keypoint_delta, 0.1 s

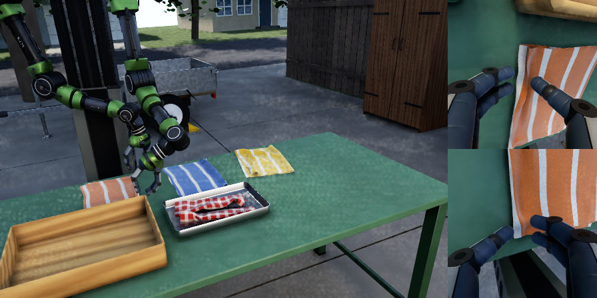R -418 614 1316, -29 92 -27, -86 -38 -35, 20, tips 0 -19 146, 12 18 147, -12 18 146. L -331 613 1105, -36 93 -11, -86 -37 -36, 20, tips 0 19 146, 12 -18 147, -12 -18 147. Base. Camera 673, -2 39 92, 100 5 0

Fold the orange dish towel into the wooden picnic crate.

R503500500495498498502502501t500499500i500500499m500500500 L503501500495498498502502501t500500500i500499500m500500500 B500500500
